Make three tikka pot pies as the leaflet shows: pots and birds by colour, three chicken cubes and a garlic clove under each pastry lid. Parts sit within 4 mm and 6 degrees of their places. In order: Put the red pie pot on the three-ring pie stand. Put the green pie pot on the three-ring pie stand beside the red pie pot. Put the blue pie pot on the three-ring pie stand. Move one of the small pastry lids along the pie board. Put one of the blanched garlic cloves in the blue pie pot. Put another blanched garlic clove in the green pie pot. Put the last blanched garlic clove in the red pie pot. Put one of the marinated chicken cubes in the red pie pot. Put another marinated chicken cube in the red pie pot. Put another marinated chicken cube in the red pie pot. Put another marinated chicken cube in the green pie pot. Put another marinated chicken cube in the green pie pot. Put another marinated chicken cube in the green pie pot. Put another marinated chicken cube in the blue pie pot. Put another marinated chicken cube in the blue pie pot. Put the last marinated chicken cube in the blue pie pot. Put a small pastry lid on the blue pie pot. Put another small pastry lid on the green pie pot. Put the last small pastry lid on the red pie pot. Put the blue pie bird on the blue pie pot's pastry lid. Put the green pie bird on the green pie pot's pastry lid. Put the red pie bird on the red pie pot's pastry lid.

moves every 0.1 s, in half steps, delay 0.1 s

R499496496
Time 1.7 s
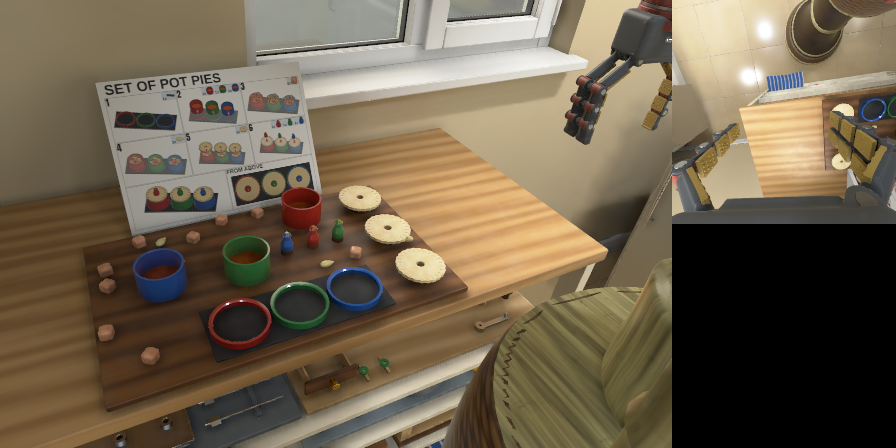C537 R614586427499600500406499466132e594445353

B503502500
B511507500
B519512500
B523514500
B520513500
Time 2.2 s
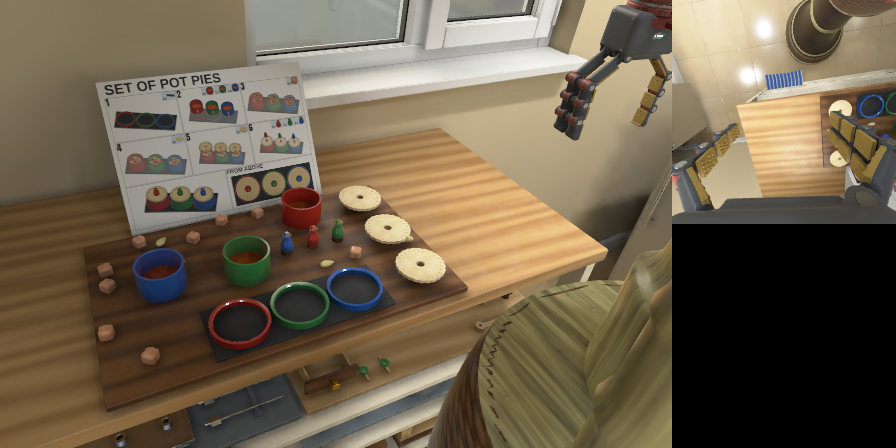C537 R609586431499600500406499466132e590445356

B513508500
hold
hold
hold
hold
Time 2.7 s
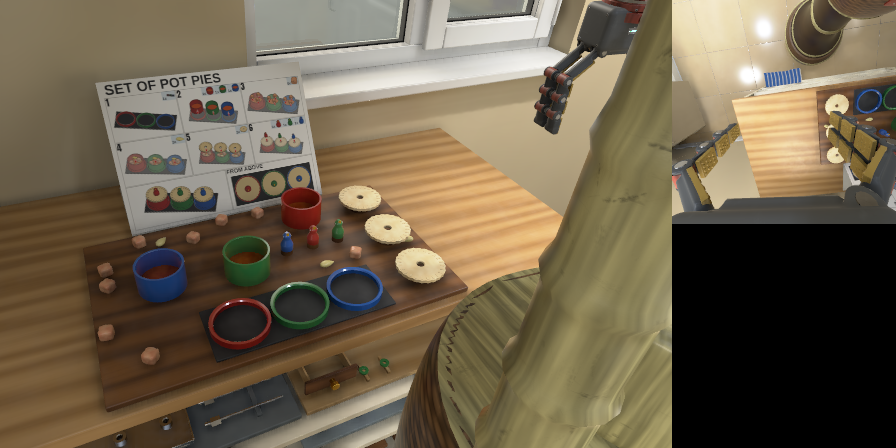C537 R605586433499600500406499466132e585444359

hold
R491500505
hold
hold
hold
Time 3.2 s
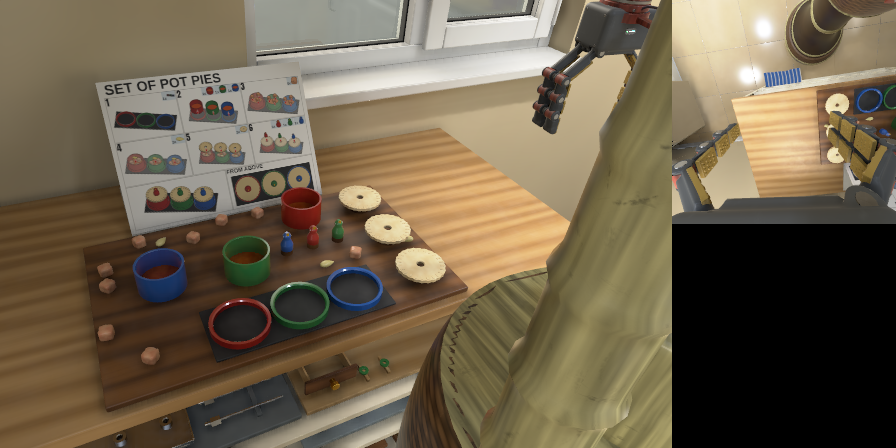C537 R605586435499600499406499466132e585445360

hold
R484496503500500500472
R463498509
R434498518
R411498525
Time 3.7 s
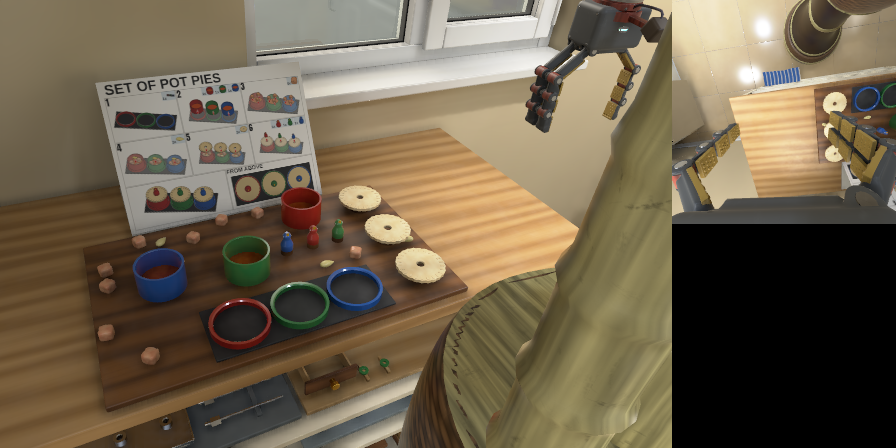C537 R600586436499600499406499466131e583445361

R396498529
R390504531
R390514531
R390526531
R388540532502500501500
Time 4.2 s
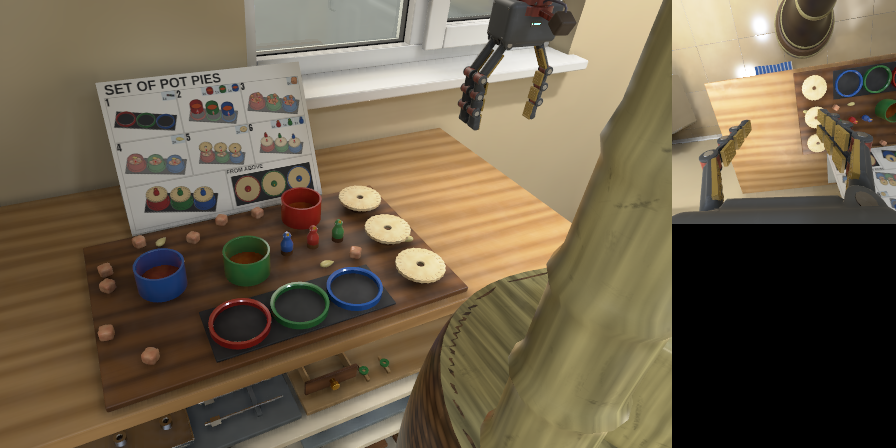C537 R572589444500600499406500466104e573447366

R389552534
R388566532
R389574534
R389580534
R389580534
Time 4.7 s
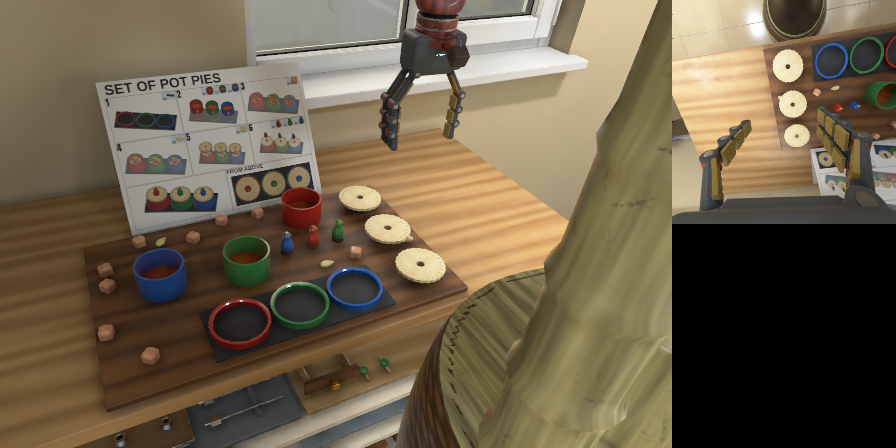C537 R542606453501600499406501466104e558458380

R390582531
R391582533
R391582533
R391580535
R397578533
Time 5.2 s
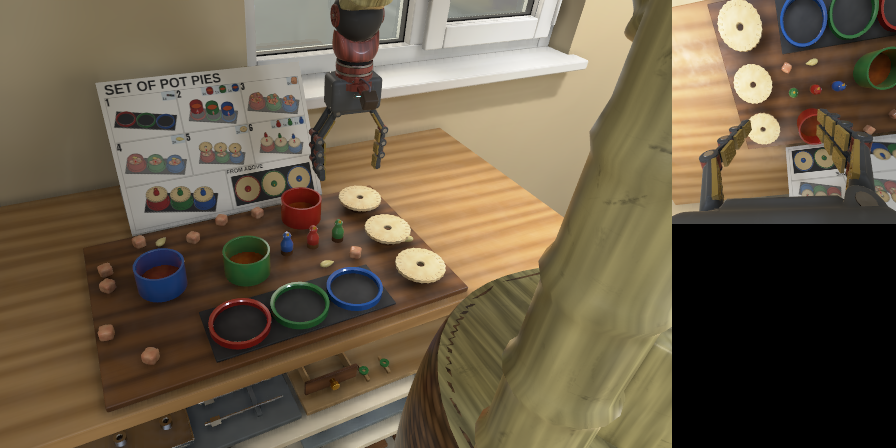C537 R512628462501600499406501466104e540479395

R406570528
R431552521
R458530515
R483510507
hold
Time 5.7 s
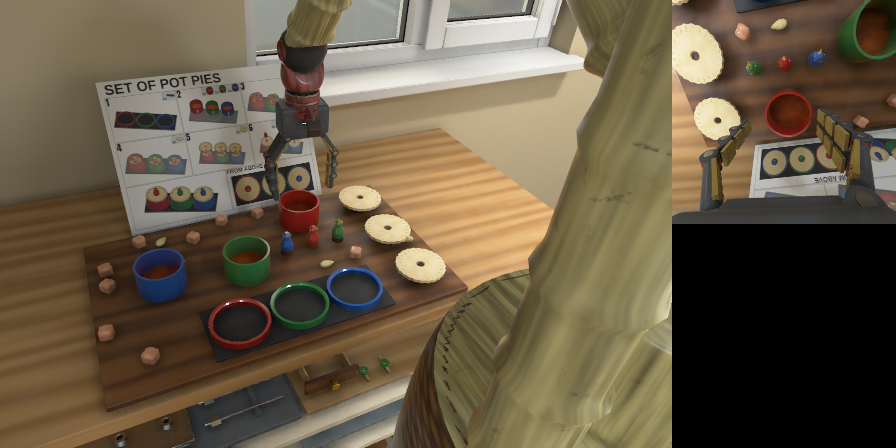C537 R493643468501600499406501466104e527498401

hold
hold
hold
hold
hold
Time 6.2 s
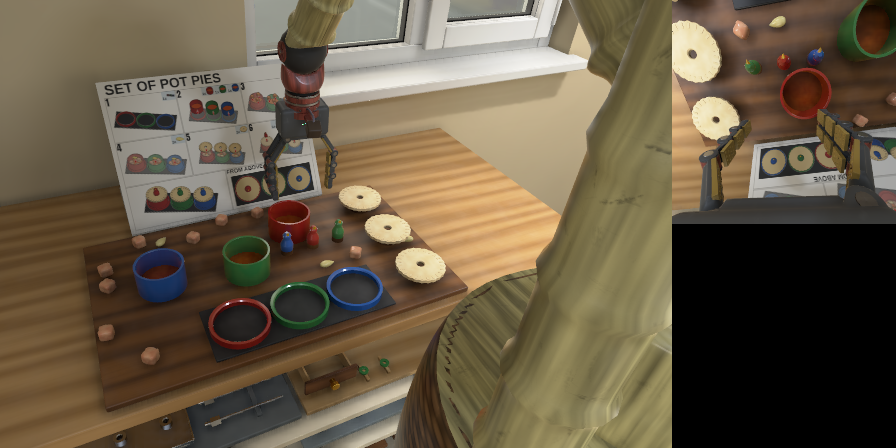C537 R493643468500600500406500466104e527498401

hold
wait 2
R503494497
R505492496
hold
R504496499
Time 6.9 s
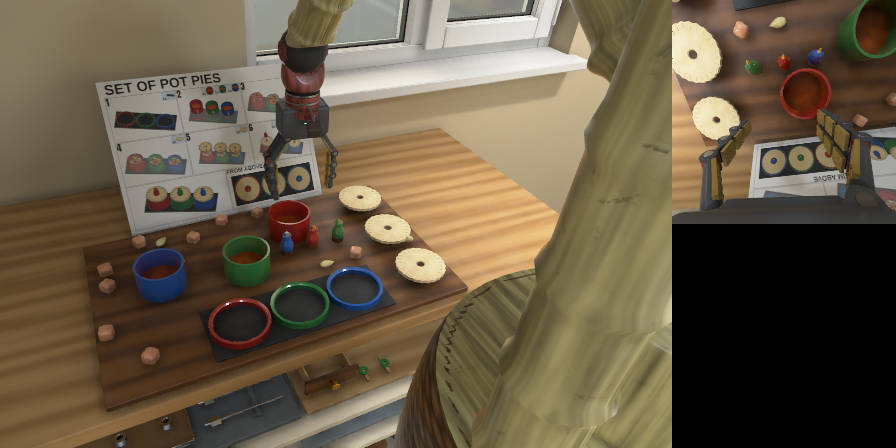C537 R493643468500600500406500466104e527498401

hold
hold
R495490483
R487484464
R479486444
R476496434
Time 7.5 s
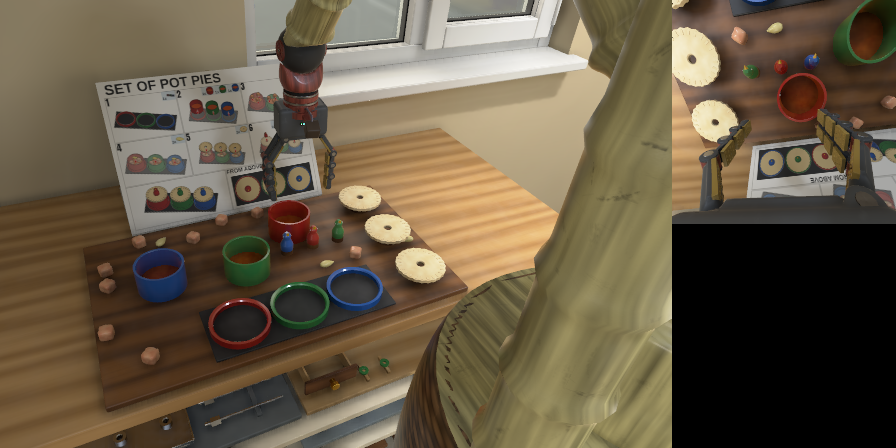C537 R492642465500600500406500466104e526495399

R482508449
R492514475
hold
R504502499
hold
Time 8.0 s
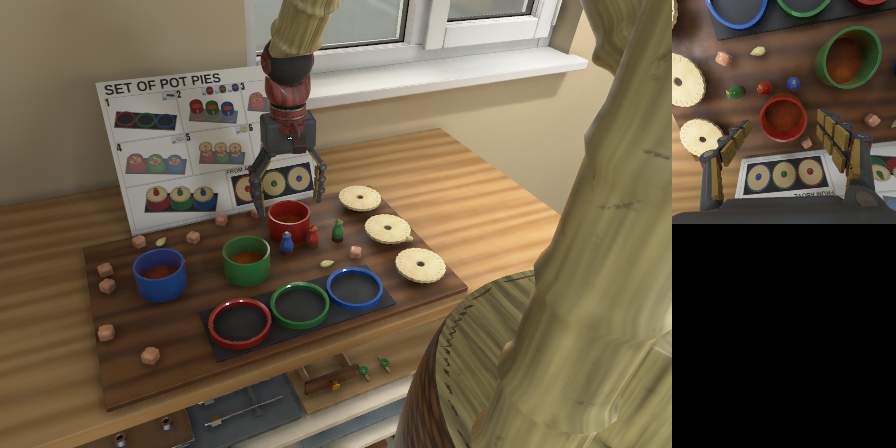C537 R488644454501600500406500466104e522493396

hold
hold
hold
hold
hold
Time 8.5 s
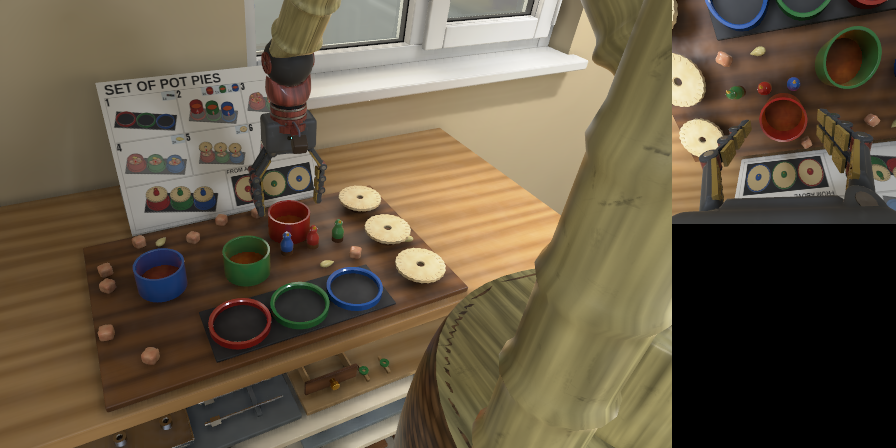C537 R488644454500600500406500466104e522493395

R502504501
R502510501
R502518499
R502522499
R503526497
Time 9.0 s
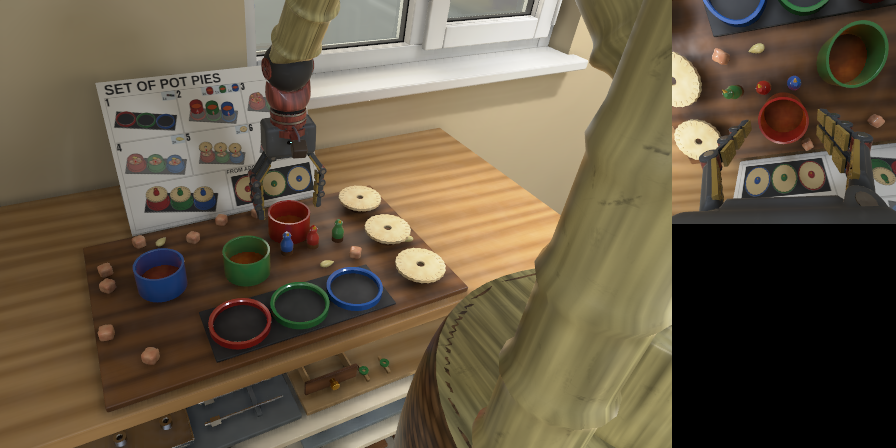C537 R488647455500600500406500466104e522495396

R504522499502500501470
R504512499
R503504497
hold
hold
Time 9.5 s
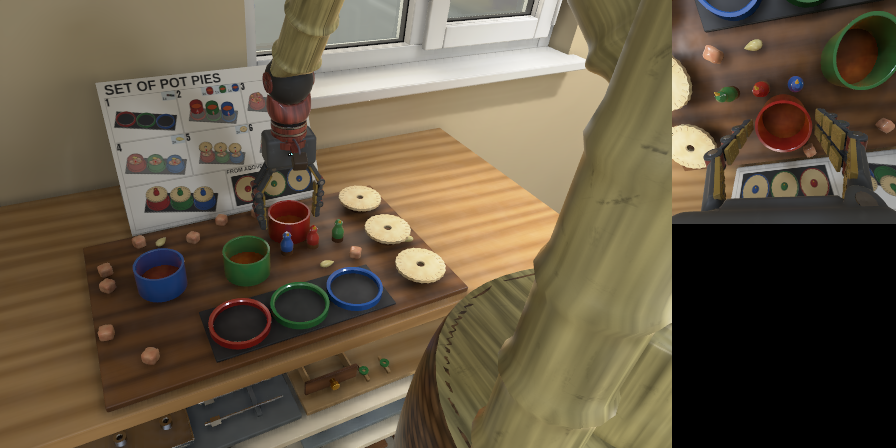C537 R488652455500600500406500466095e521499398

hold
hold
hold
hold
R502482499
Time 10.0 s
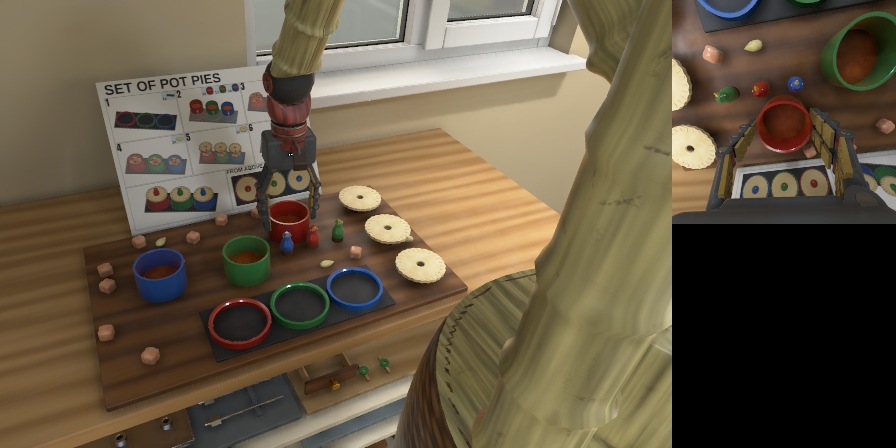C537 R488652455500600500406500466083e521499398

R502462499
R502436499
R503418497
R503414495
R500420487
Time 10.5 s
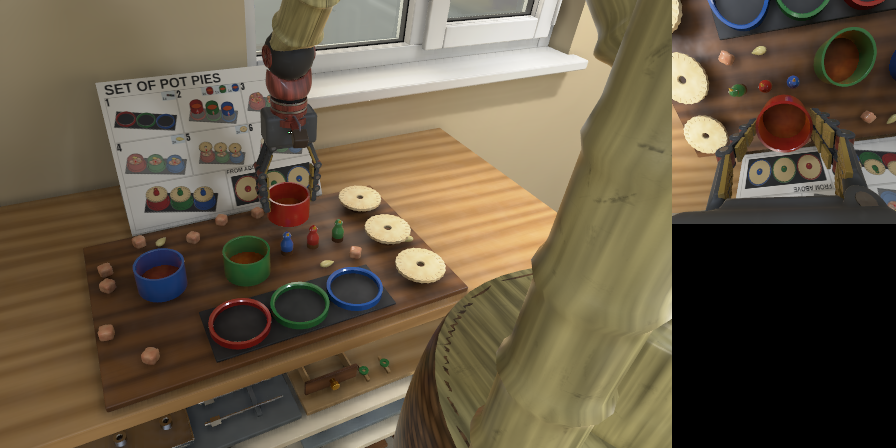C537 R488638455500600501406500466082e523491394

R493434464
R485446438
R479462410
R476472392
R476486386
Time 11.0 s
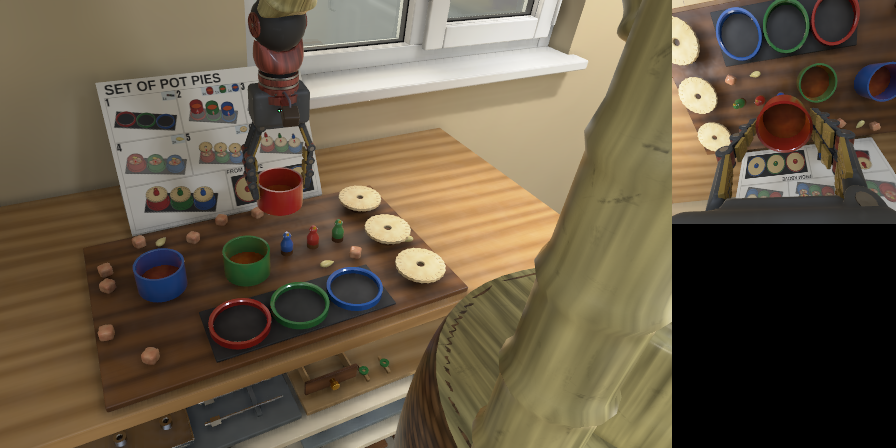C537 R484625440500600501406500466082e524476383

R476498386
R474514387
R474526387
R474540387496498501500
R475550390
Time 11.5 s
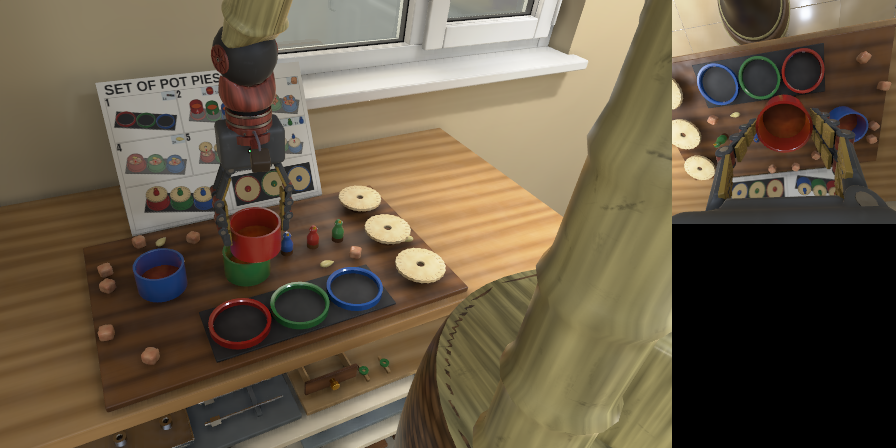C537 R477628409501600501406501466082e517470369

R480558406
R484560426
R492550454
R498532480
R503512495
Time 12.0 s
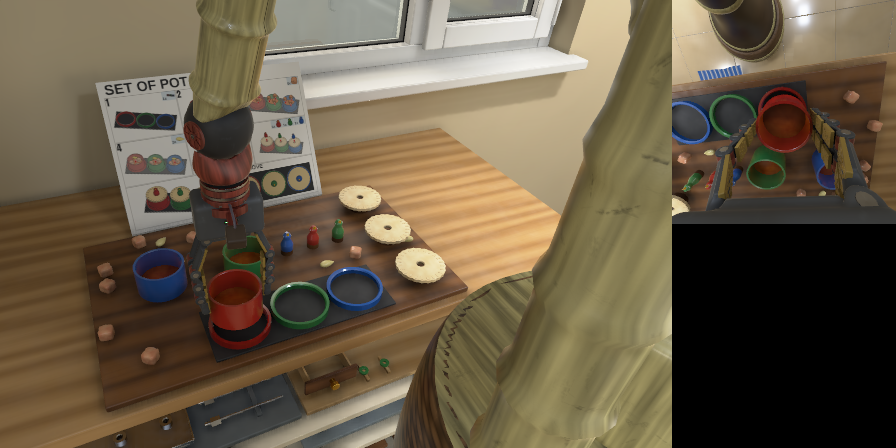C537 R472643390501600500406501466082e507477363

hold
hold
hold
hold
hold
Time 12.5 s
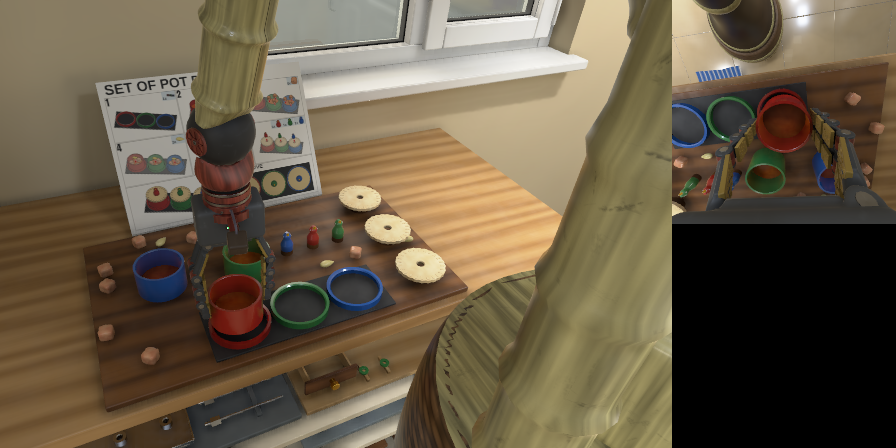C537 R472644390500600500406500466082e506478364

hold
hold
R506498498
R510504499
R510512499
R506516498
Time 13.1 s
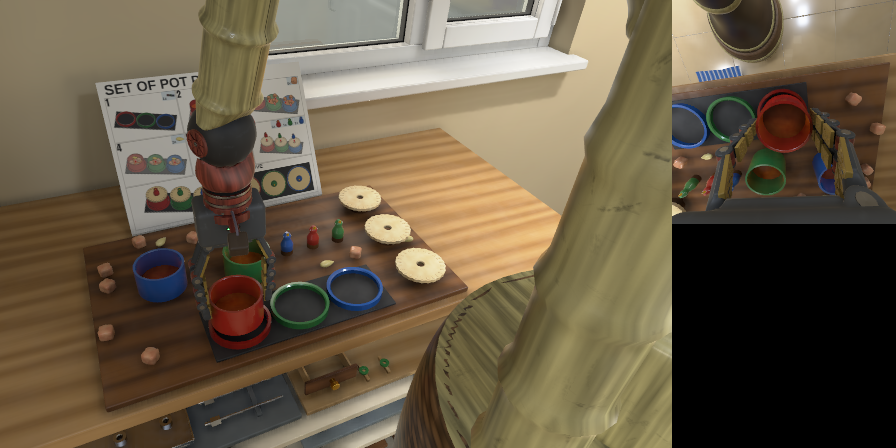C537 R473645390500600500406500466082e506479364

R501516498
R501514498
R504510499
hold
hold
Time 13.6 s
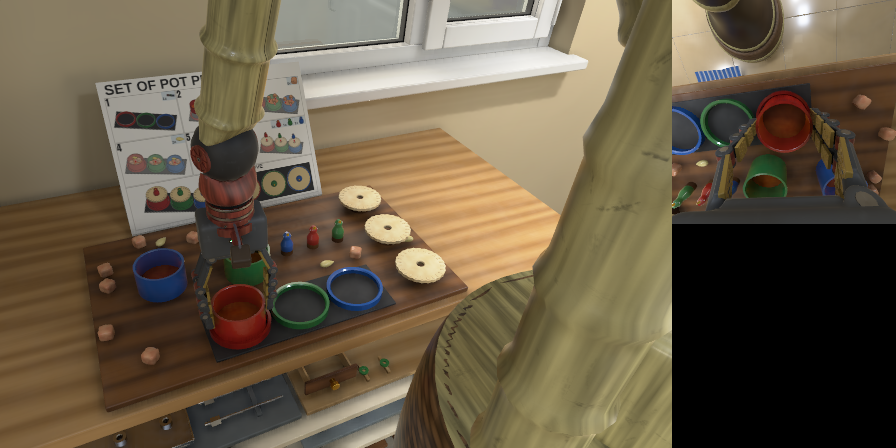C537 R473650390500600500406500466082e504483366

R502498499500502500514
hold
hold
hold
hold
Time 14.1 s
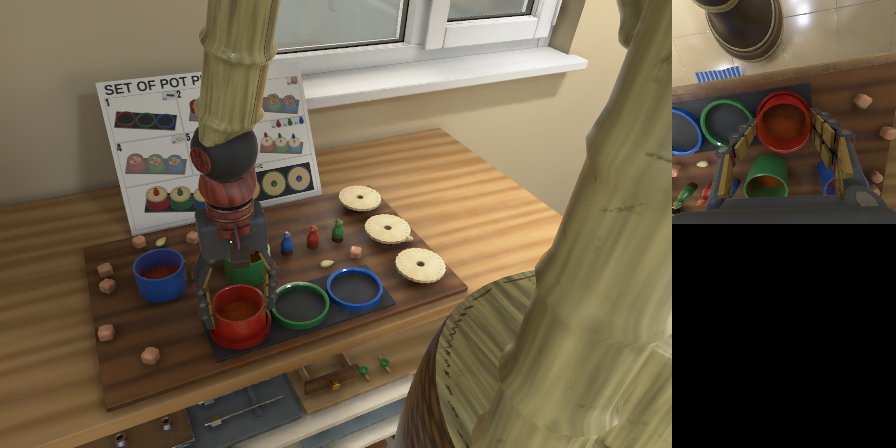C537 R473650390501600500406501466085e504483366

hold
R503496497
hold
hold
hold
R502482499
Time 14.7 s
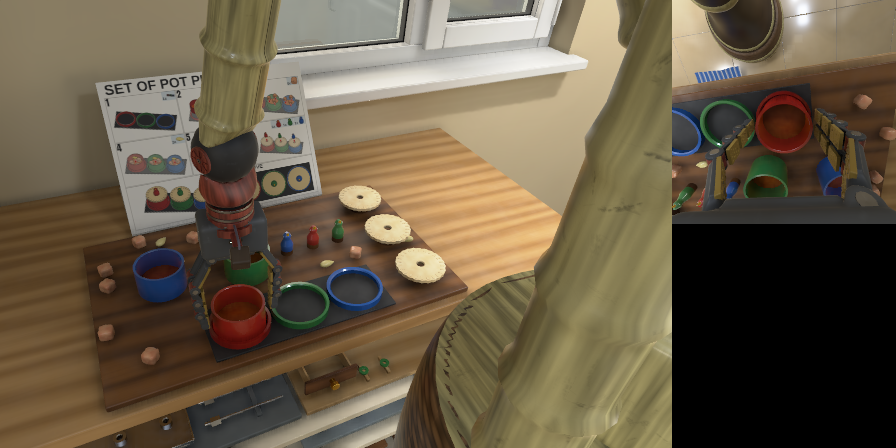C537 R473651390500600500406500466097e504483366

R502464499501500502508
R502440501
R504428505500502500500
R502434527499508498500
R499454551499516498500
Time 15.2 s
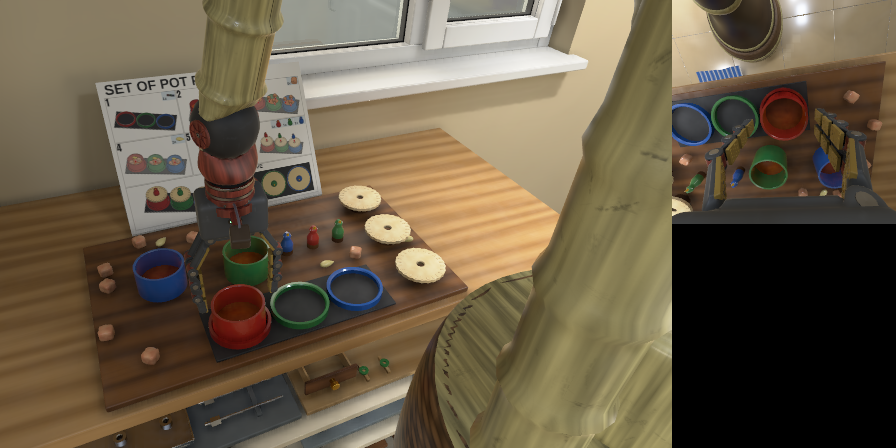C537 R473640390500600500406500467099e508475362

R495482581500524500500
R492504605500530500500
R493530609500532500500
R495542600500530500500
R499540571502522499500
